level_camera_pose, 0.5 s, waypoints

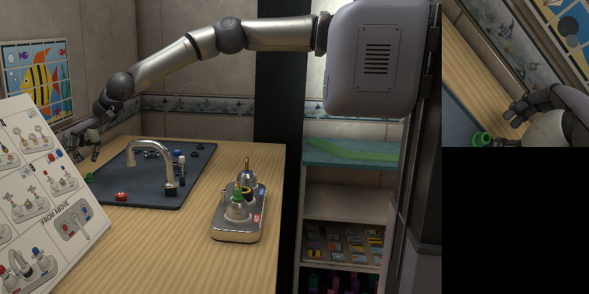R -332 326 975, 1 100 0, -99 1 13, 22, tips 13 22 104, 20 56 106, 5 57 105, -8 34 56. Base. Camera 396, 0 29 96, 100 -1 0
R417582494501600500401501513022t500500500i500500500m500500500r500500500 B500500500

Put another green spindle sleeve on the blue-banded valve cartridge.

R417592493500600500401500514022m499500500
